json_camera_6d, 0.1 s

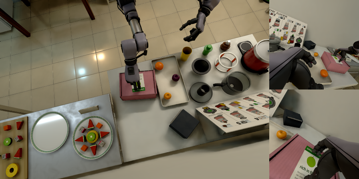R 17 -47 885, 14 34 93, 5 94 -35, 68, tips 15 5 124, 24 88 126, 5 88 125, -11 40 66, -27 38 59. L 290 -328 879, -76 38 52, -25 -92 31, 58, tips 15 -10 124, 24 -83 125, 5 -83 125, -11 -40 66, -27 -37 60. Base. Camera 938, -10 -30 -95
{"right": {"position": [0.017, -0.047, 0.885], "rotation": [0.989, -0.096, -0.113, 0.051, 0.936, -0.349], "gripper": 0.068, "thumb": [0.015, 0.005, 0.124], "index": [0.024, 0.088, 0.126], "middle": [0.005, 0.088, 0.125], "ring": [-0.011, 0.040, 0.066], "little": [-0.027, 0.038, 0.059]}, "left": {"position": [0.290, -0.328, 0.879], "rotation": [-0.594, -0.110, -0.797, -0.249, -0.917, 0.312], "gripper": 0.058, "thumb": [0.015, -0.010, 0.124], "index": [0.024, -0.083, 0.125], "middle": [0.005, -0.083, 0.125], "ring": [-0.011, -0.040, 0.066], "little": [-0.027, -0.037, 0.060]}, "base": [0.000, 0.000, 0.000]}

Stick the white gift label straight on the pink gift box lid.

{"right": {"position": [0.008, -0.065, 0.857], "rotation": [0.985, -0.112, -0.128, 0.054, 0.921, -0.387], "gripper": 0.068, "thumb": [0.015, 0.005, 0.124], "index": [0.024, 0.089, 0.126], "middle": [0.005, 0.089, 0.126], "ring": [-0.012, 0.041, 0.066], "little": [-0.027, 0.038, 0.059]}, "left": {"position": [0.290, -0.328, 0.879], "rotation": [-0.595, -0.109, -0.797, -0.249, -0.917, 0.312], "gripper": 0.058, "thumb": [0.015, -0.010, 0.124], "index": [0.024, -0.083, 0.125], "middle": [0.005, -0.082, 0.125], "ring": [-0.011, -0.040, 0.067], "little": [-0.027, -0.037, 0.060]}, "base": [0.000, 0.000, 0.000]}
